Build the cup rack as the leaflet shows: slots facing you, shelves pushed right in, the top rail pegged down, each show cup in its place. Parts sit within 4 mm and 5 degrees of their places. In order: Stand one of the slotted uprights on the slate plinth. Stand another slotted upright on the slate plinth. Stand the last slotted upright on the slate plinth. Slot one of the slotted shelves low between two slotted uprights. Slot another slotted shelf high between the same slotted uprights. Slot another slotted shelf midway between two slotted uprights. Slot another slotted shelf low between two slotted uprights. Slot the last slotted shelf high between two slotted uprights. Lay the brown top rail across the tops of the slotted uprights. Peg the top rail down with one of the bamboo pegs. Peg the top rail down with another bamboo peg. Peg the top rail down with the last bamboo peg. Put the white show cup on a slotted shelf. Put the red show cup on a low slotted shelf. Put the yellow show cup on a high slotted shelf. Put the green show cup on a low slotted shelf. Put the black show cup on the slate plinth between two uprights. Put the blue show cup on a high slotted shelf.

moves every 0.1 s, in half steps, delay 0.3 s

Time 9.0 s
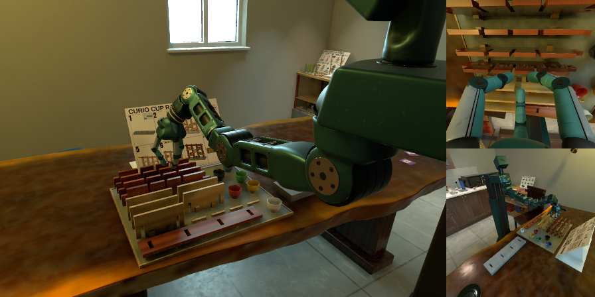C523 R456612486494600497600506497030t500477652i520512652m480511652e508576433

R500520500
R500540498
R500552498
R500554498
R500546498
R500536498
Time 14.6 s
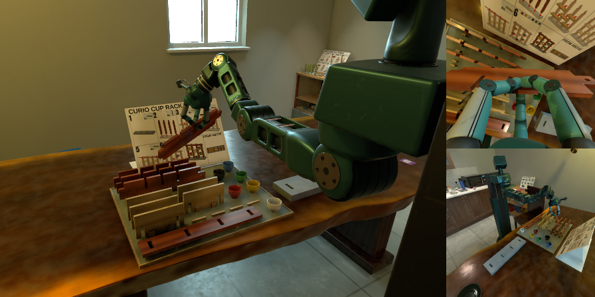C523 R483585516485592535594502535003t500494648i506503648m485509652e530561446

R502496500 B500500418
B500500416
B500500416
B500500416
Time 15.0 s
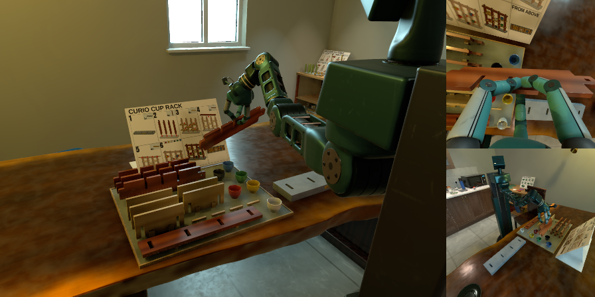C523 R525585530494592538599502513003t500494648i506503648m485509652e555561451

B500500417
B500500420
B500500424
B500500427
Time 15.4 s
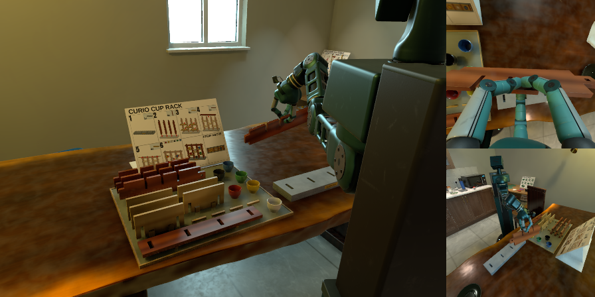C523 R572585533503592538599502488003t500494648i506503648m485509652e581561450

B500500432
B500500437
R498498500 B500500444
B500500450
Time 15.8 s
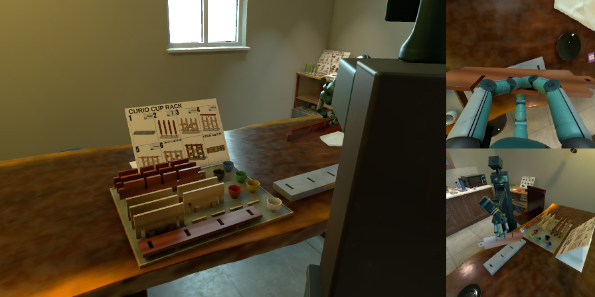C523 R613585527512592536594502466003t500494648i506503648m485509652e603561444

R496498500 B500500457
B500500465
B500500473
R498498500 B500500481
